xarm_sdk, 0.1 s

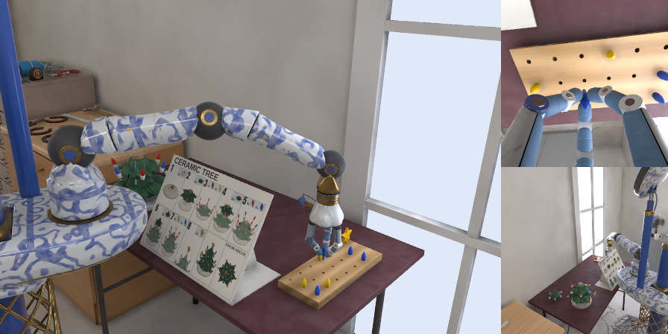R 655 -229 832, 0 0 -100, 97 -23 0, 9, tips 0 -12 146, 11 6 146, -11 7 146. Base. Camera 27 -1158 1514, 37 85 -37, 92 -40 1
arm.set_servo_cartesian([655.2, -229.2, 832.1, -179.9, 0.3, 76.6])
arm.set_gripper_position(52)
arm.move_thumb(0.0, -11.6, 146.2)
arm.move_index(10.7, 6.2, 145.9)
arm.move_middle(-11.1, 6.7, 145.9)
base.move(0.0, 0.0, 0.0)

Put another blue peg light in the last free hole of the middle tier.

arm.set_servo_cartesian([655.2, -227.9, 832.5, -179.9, 0.4, 76.6])
arm.set_gripper_position(0)
arm.move_thumb(0.0, -3.5, 142.8)
arm.move_index(0.6, 0.8, 140.5)
arm.move_middle(-1.0, 0.3, 140.7)
base.move(-5.0, 21.6, 0.0)
